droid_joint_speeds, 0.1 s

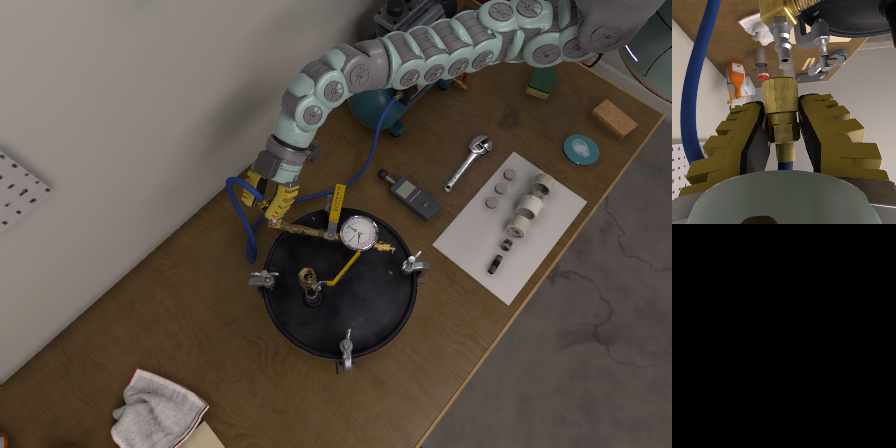R joints 16 29 -17 4 26 -21 -36, 827 207 429, 47 57 -67, -77 64 0, 21. Torso joints 841. Camera 736 533 1112, -4 -38 -92, -99 11 0

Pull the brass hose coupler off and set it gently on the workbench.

[0.00, 0.00, 0.00, 0.00, 0.00, 0.00, 0.00, 0.93, 0.000]
